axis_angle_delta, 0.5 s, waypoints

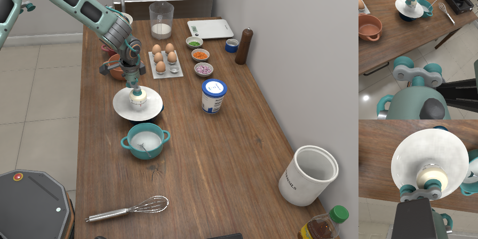R 526 -387 129, 9 0 -100, -32 -95 -3, 0. L 465 41 303, -8 -79 -61, -99 0 14, 40. Camera -40 -915 844, 57 33 -75, 56 -83 6

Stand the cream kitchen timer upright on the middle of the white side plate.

right position: -0.1 0.1 -0.1; rotation: 0.49 0.41 -0.77 0.6; gripper: 4.0
left position: 0.0 0.0 0.0
